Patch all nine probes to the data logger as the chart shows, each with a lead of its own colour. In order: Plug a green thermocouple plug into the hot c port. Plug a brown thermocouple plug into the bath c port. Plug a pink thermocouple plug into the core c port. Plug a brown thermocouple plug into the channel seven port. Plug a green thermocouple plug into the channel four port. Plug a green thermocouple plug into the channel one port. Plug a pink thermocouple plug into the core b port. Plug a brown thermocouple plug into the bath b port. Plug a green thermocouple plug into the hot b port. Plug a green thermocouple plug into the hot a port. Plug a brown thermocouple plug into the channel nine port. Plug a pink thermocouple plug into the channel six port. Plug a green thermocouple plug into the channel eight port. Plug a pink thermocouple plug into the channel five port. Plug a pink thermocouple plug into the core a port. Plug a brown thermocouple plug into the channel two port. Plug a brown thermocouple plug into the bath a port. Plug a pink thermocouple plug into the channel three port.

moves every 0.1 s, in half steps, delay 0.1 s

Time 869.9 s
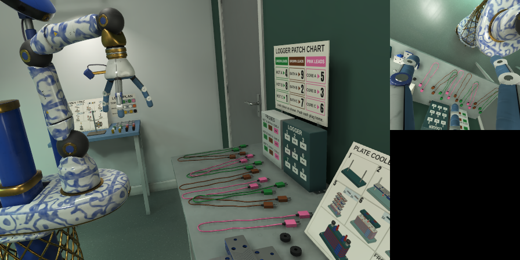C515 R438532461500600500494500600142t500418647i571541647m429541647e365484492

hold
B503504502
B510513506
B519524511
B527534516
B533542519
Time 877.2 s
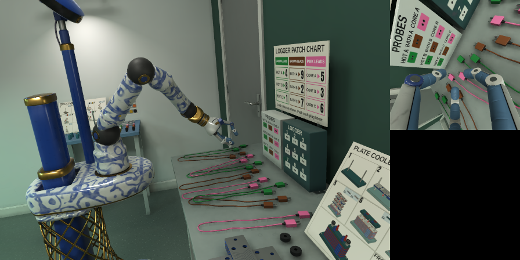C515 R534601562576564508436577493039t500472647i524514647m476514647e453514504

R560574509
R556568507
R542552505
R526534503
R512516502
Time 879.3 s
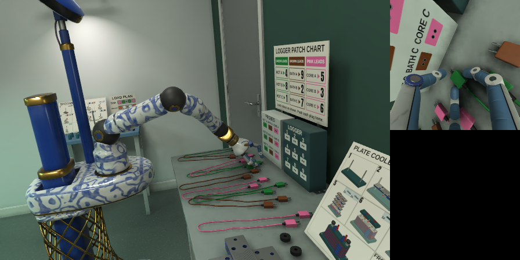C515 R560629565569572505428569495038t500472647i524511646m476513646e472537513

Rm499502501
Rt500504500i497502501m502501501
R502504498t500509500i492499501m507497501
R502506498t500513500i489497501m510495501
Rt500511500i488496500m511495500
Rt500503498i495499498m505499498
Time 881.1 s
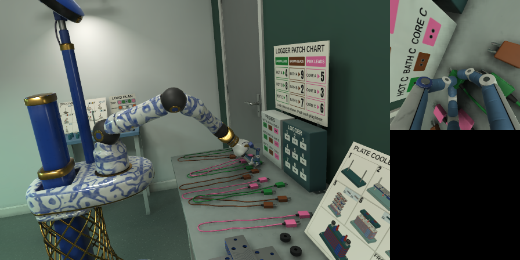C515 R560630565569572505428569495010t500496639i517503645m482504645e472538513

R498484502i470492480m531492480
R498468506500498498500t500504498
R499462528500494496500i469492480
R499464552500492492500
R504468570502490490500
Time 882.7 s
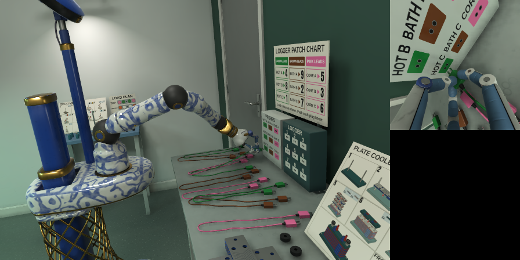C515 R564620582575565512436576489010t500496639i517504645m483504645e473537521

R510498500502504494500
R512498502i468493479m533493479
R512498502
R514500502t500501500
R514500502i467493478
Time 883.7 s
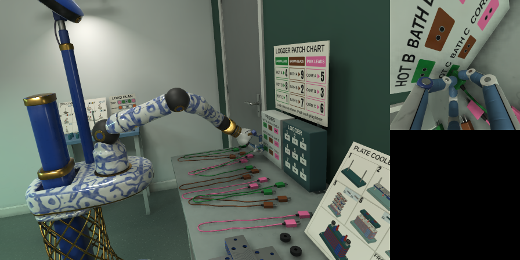C515 R570619583577563511438578492011t500496640i517506644m483506645e475540524

R518502502
Rt500507495i472488483m527488483
hold
hold
R512502502t500503498i484494493m515494493
R508502500t500499501i499500500m501500500
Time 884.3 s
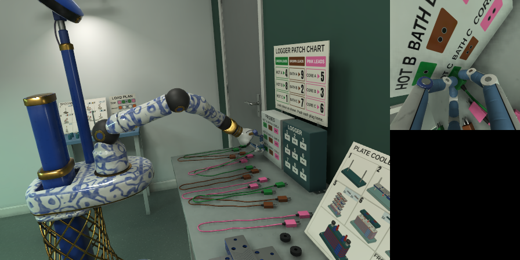C515 R571619583577563512438578491010t500497639i518506644m483506644e475540524

R506502500t500498501i500501500m500501500
R502502498t500497501i501501500m499501500
R496502498t500496501i501501500m499501500
R492502498t500496501i501502500m499501500
R490500498t500485504i507507501m494506501
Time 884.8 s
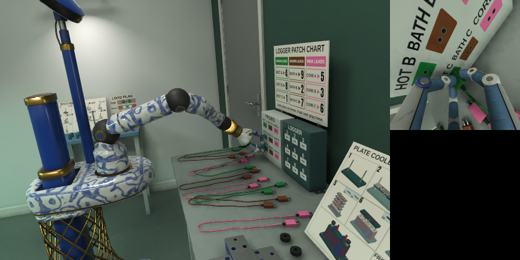C515 R571619583577562511438578491016t500494640i520507645m480507645e475540524

R488496498t500483505i506507501m492509501
R478484497t500484505m494507501e492486484
R468474491t500491503i500502501m499503501
R457474471t500495502m502500501
R451482449500500502500
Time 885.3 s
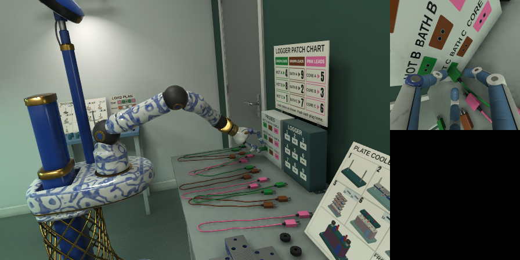C515 R565616581578562511438578492040t500474646i525514646m474515646e473537520

R448496425m501499500
R448506409500498502500t500499500
R448512401
R448514401498498504500
R450514401498498504500
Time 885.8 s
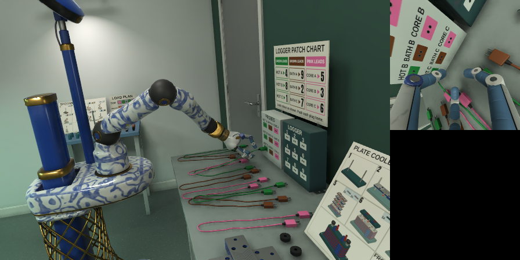C515 R549616557577563512438578490040t500472647i525514647m476514647e462528499

R452512407
R462510427
R475508451500498502500
R487504474
R496500490
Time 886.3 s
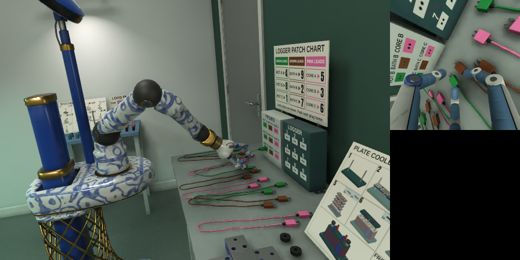C515 R541619541576564513437577489040t500472647i524514647m476514647e452526487

hold
R500500500
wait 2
R514508502500500504500
R528518505498498508500
R540526507496498512500
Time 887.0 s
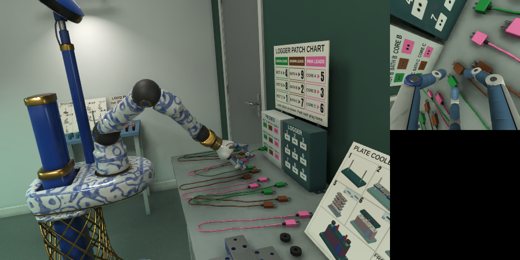C515 R542620541574566513435575489040t500472647i524514647m476514647e454526489

R542526507496498514500
R534524505498498510500
R520524502
R510524500500500502500
R504520500
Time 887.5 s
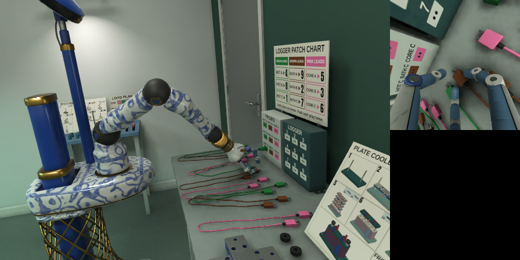C515 R551627542568572513430570487039t500472647i524514647m476512646e461528497

R502516502m499503501
Rm498506502
Rm497507502
Rm496509503
Ri499501500m495510503
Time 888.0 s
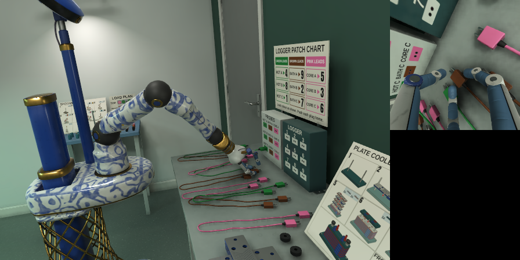C515 R550628542568572514429569487037t500472647i525513647m478506645e461529497

Rm494511503
R502510500m494512503
R502510500496502502500i500501500m494513503
R502512500494502508500m493514503
R502512500494500512500i500502500m493515503
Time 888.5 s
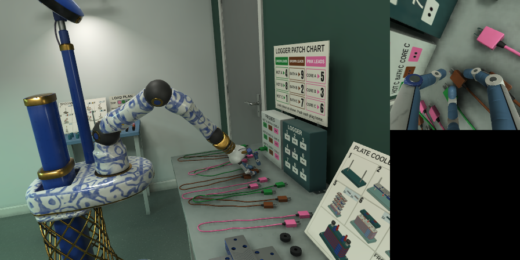C515 R551628542566573514428568487037t500472647i524513647m476506645e461528497

R502510500494500512500m493516503
R500510502494500510500m493518503e509484546
R500510502494500508500i501501500m493519503e507488540
R500508502m493519503e507494526
R500508502496500502500m493520503e506502512
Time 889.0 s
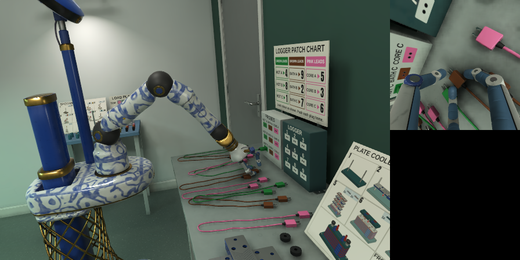C515 R551628542560579512422561486038t500472647i524514646m476508645e462522509

Ri501500500m493521503
Ri500499500m493522503
Rm493522503
R500508500
R500504498m493521502
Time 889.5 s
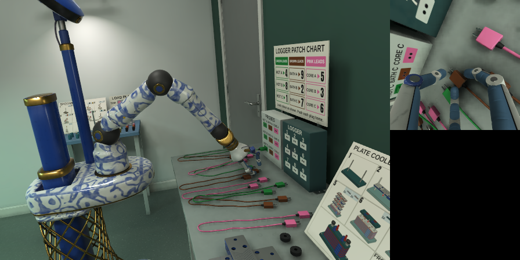C515 R551628542559580512421560486039t500472647i524514646m477513647e462521511

R502506498
R502508496m494515501
R500512494m493511502
R500516496m495512501
R502516498m495511501
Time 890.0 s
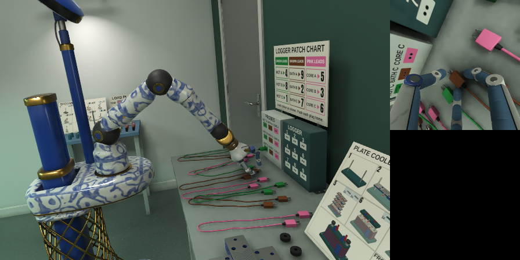C515 R551628541559580512422560485042t500472647i524514646m475519647e462520511

Rm495510502
Rm495510503
Rm495509503
R504510498m495508503
R506506498m495507503
R508504500m496507504
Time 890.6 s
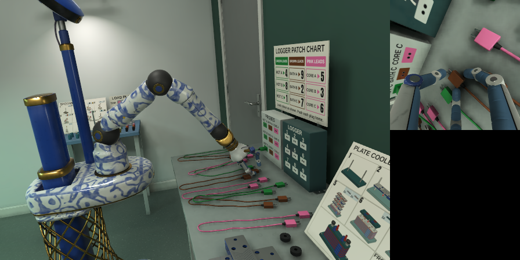C515 R550628541559580512421560485042t500472647i524514646m475518646e462520511

R508504500m496505503
R508508500m497504503
R508512498
R506514498m497502502
Rm497502502
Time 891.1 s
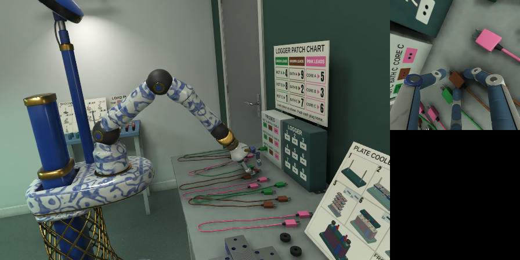C515 R551628541559580512421560485041t500472647i524514646m475518647e462520512

Rm497501502
hold
Rm497501503
Rm497501503
Rt500503500i498499500m501499501
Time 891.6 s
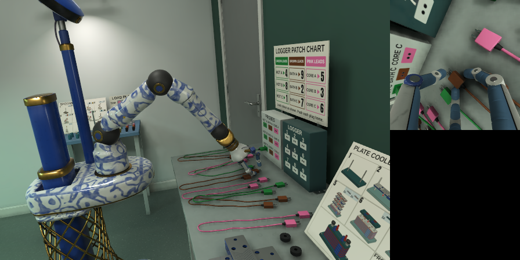C515 R551628541559580512421560485040t500472647i524514646m476515647e462520512

Rt500508500i493496500m507496500
R506508500t500512500i490494500m512493499
Rt500512500i490494500m512494499
Rt500502499i497499499m504499498
Rt500505496i488495494m512495493
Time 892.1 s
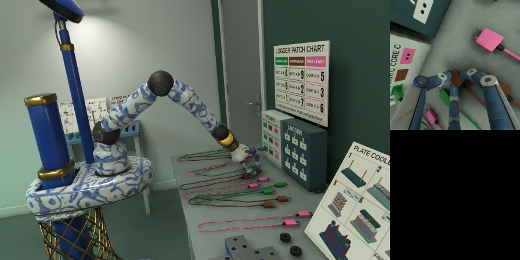C515 R552629541559580512421560485021t500485647i519508648m482508648e463521512

Rt500512491i478490486m523490485
Rt500518488i471486479m529486479
Rt500513492i472488481m528489481
Rt500506497i472491482m529490482
Rt500504499i471492482m529491481
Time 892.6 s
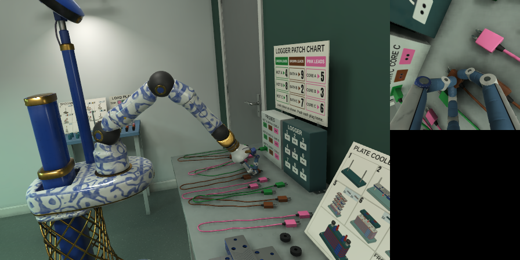C515 R552630541559580511422560485011t500495638i518503644m483503645e463522511

Rt500503499
R500502500
hold
Rm530491481
Ri470493481
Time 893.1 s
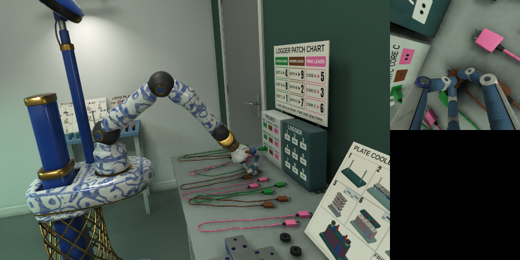C515 R552630541559580511422560485011t500495639i518504645m483503645e463522511

R500498500
R500484500t500502499m530492480
R500468506
R509464528502502496500t500502500m531492480
R521470553502502490500i469494481
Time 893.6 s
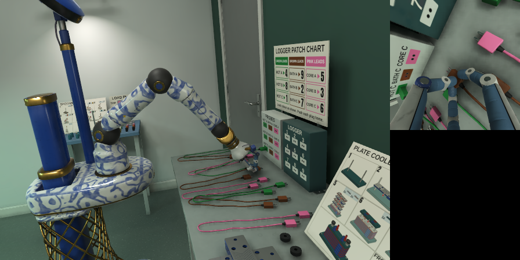C515 R552624544560579511422561486011t500495639i518504645m483503645e461518515

R532478571502502486500
R536480583502502484500
R538482583504502484500t500501500
R538486573504502486500m532493479
R533494549i469493480
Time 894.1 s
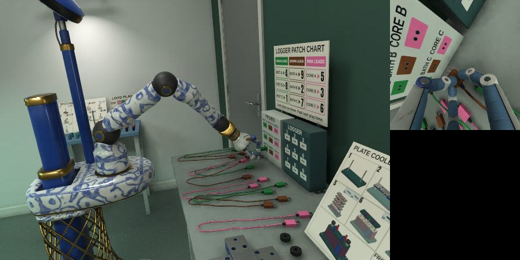C515 R561620562569572512429570488010t500496639i517504645m483503645e466523518

R529502525500500496500
R518504510m532492478
Rt500500501i468494480
R502498500500500498500m533492478
Rt500499501m533493478
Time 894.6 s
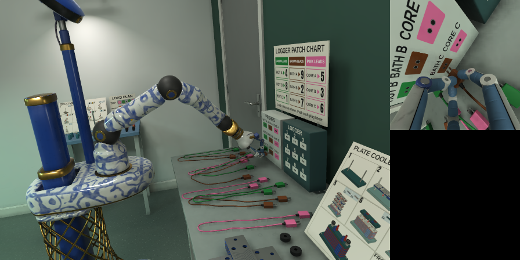C515 R566620567571570512431572488011t500495639i517504645m483504645e469527522

hold
hold
R506498500500498498500
R512496500
R516496500502500498500
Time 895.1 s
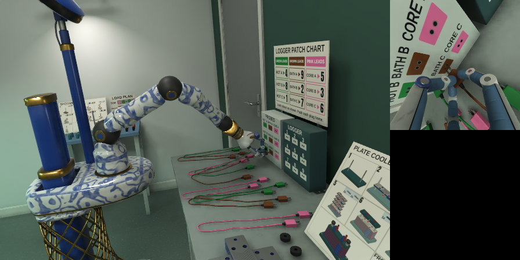C515 R567620567572569512432573488011t500494640i517504645m483504645e469528522

R514498502
R516500502t500500501
R518500504t500499501i468495480m532494479
R520498504
R520500504i469495481
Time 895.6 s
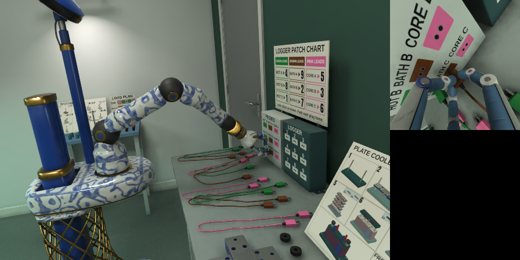C515 R571620567572569513432573489012t500494640i517505644m483505645e471530524

R522498503
R524500503t500507495i473489483m528489482
Ri473488483
R514500502m527488483
Rt500503498
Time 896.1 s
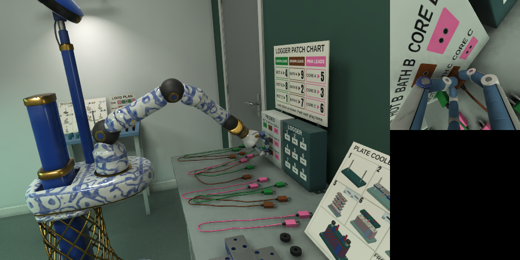C515 R573619568572569513432573489010t500497638i518506644m483506644e471531526

hold
Rt500502499i479491489m521491489
R510502500t500501500i492497497m508497497
R506502500t500499500i500500501m500500501
R502502500t500498500i501500500m499500500
R498502500t500497501i501501500m499501500
R494502498t500497500i501501499m499502499
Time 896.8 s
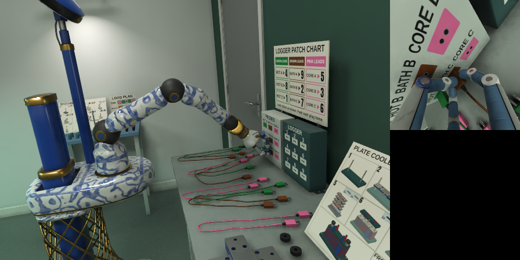C515 R573619568572568513433573489014t500496638i520506645m481506645e471530525

R490500498t500490503i505505500m496505500
R490500498t500484506i506507501m494508501
R488496498t500483507i505506502
R480486494t500487505i501503501m498504501
R470476491t500492503i500501501m500501501
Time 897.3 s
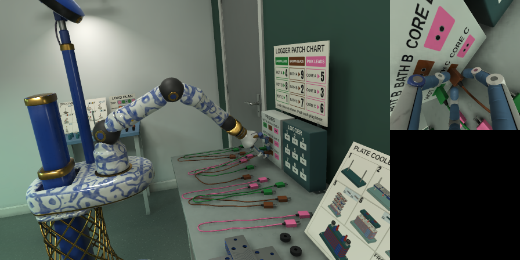C515 R570618567572568513433573489037t500477645i525513646m475514646e470528523

R461474477
R457478459t500497501
R458492431500500498500
R460504413i500501500
R462510405500500498500
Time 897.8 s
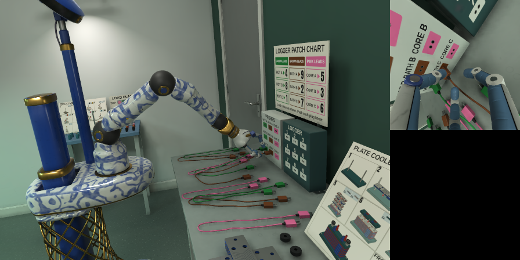C515 R559615553573567512434574489040t500472647i525513646m476514646e462521510

R462512403502500498500
R462512403502500498500
R462510403502500498500
R462510407500502498500
R464512413500502498500
